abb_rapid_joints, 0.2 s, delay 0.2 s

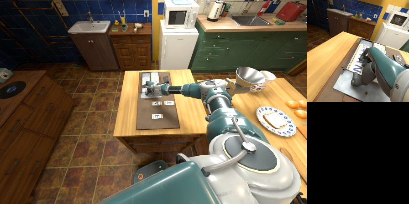R joints 59 42 -94 73 6 -25 117, 676 -184 19, 29 37 -88, 93 -32 17, 29, tips 17 15 107, 16 76 108, 6 44 74, -10 40 66, -21 39 60. Torso joints 834. Base. Head -22 56. Camera 118 -31 683, 52 -21 -83, -38 -93 0
MoveAbsJ [58.5,42.2,-94.1,72.9,6.0,-24.6,116.5], vmax, fine, tool0;
g_MoveTo 29.4;
Set_thumb [16.7,15.4,107.0];
Set_index [16.1,75.8,107.7];
Set_middle [6.4,43.8,73.7];
Set_ring [-9.6,40.1,65.6];
Set_little [-21.4,38.7,59.8];
Set_torso [833.9];
Set_base [0.0,0.0,0.0];
Set_head [-22.1,55.7];

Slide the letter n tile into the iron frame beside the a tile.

MoveAbsJ [60.8,42.5,-95.8,71.8,7.6,-22.6,115.5], vmax, fine, tool0;
g_MoveTo 27.3;
Set_thumb [15.3,17.3,106.0];
Set_index [16.2,75.6,106.9];
Set_middle [6.4,43.9,73.8];
Set_ring [-9.7,40.5,65.5];
Set_little [-21.2,38.6,59.3];
Set_base [0.1,0.1,0.0];
